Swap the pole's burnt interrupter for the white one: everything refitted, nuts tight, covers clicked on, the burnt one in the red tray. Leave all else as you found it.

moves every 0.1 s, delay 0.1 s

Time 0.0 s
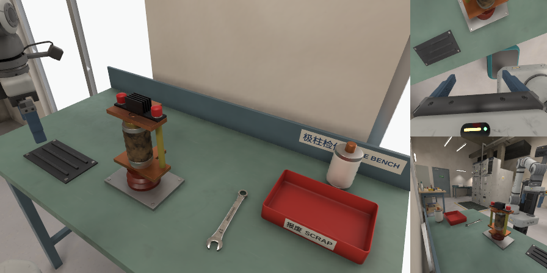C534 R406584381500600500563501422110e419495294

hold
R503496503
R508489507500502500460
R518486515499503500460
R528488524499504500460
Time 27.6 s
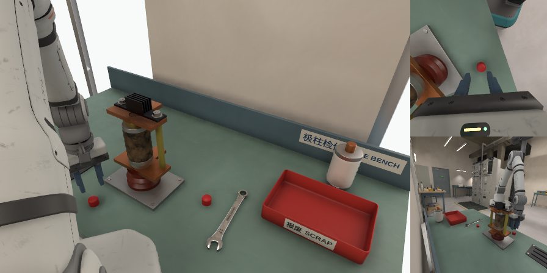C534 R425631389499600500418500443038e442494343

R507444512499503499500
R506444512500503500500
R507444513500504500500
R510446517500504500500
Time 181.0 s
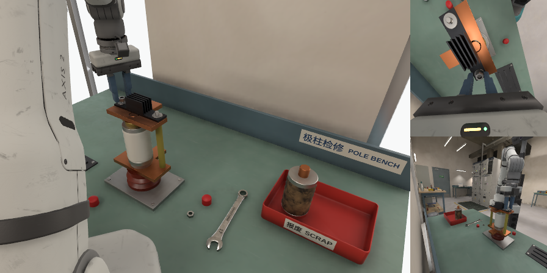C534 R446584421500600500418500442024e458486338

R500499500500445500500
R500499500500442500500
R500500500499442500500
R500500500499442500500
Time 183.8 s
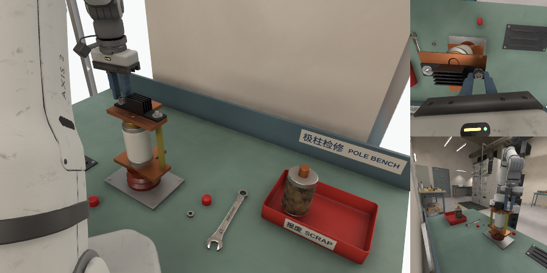C534 R445585421500600500410500543024e457486338

hold
hold
hold
hold
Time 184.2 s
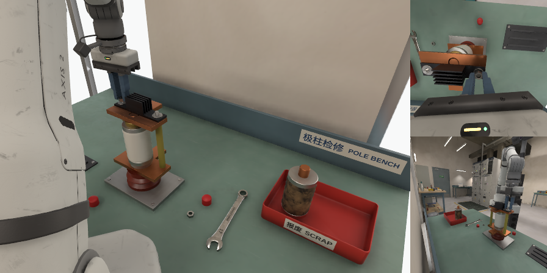C534 R445584421500600500410500543017e457486338

hold
R500500499500504500500
R500500499500523500500
R500500499500543500500
R500500500500555500500
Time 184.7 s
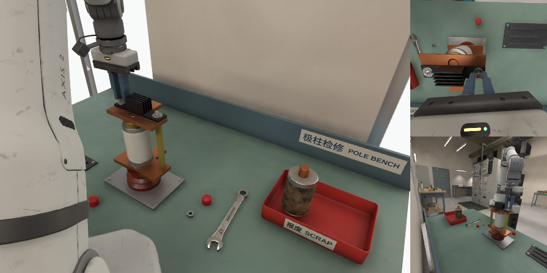C534 R445584421500600500415500553016e457486337

R500500500500558500500
R500500500500558500500
R499500500500558500500
R499500501500558500500
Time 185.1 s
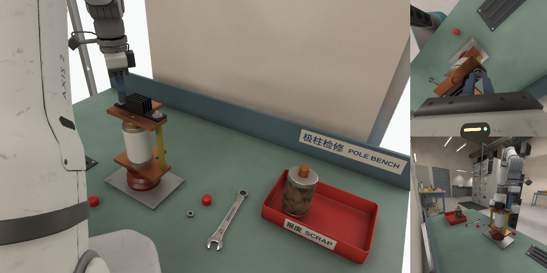C534 R446584421500600500477500597016e458486338

R499500501500558500500
R499500502500558500500
R499500502501558499500
R500500502501558499500
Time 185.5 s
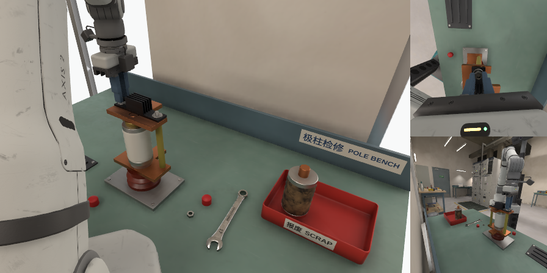C534 R446584420500600500554501584016e458486338

R500500503501558500500
R500500503501558500500
R501500503501558499500
R501500503501558499500
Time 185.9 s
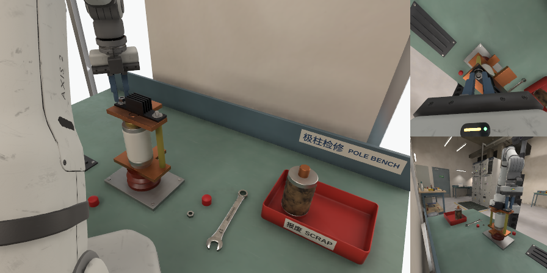C534 R445584420500600499598500519016e457486338

R501500503501558499500
R502500503501558499500
R502500503501558499500
R503500503501558499500
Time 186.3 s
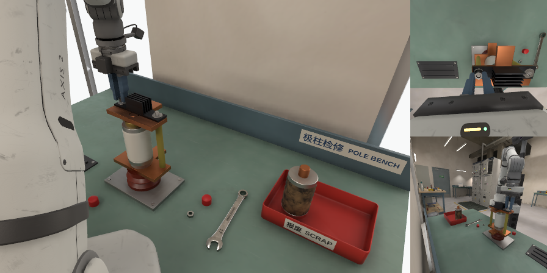C534 R445585420499600499582500443016e457486338

R503500503501558499500
R503500502501558498500
R503500502501558498500
R503500502500558499500
